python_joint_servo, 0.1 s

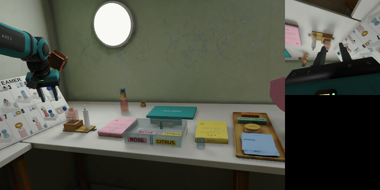R joints 41 -10 112 7 52 -14, 514 -370 958, 39 -21 -90, 50 87 1, 40. Camera -427 -98 1168, 75 -61 -25, -64 -76 -9
arm.servo_j([0.721, -0.175, 1.962, 0.121, 0.906, -0.248])
arm.gripper.move(0.040)

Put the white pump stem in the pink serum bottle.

arm.servo_j([0.817, -0.158, 2.029, 0.130, 0.675, -0.213])
